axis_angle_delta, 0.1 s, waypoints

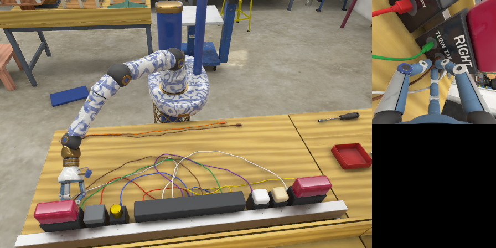R 682 -450 53, 85 -1 -53, 26 -86 44, 10, tips 0 -14 147, 9 5 146, -12 8 147. Base. Camera 1171 -90 962, -69 10 -72, 12 99 2

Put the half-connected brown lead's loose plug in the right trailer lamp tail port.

position: 0.1 0.0 0.0; rotation: 0.50 -0.16 -0.85 0.4; gripper: 0.2; thumb: 0.0 0.7 0.0; index: -0.1 0.0 0.0; middle: 0.5 -0.5 0.0
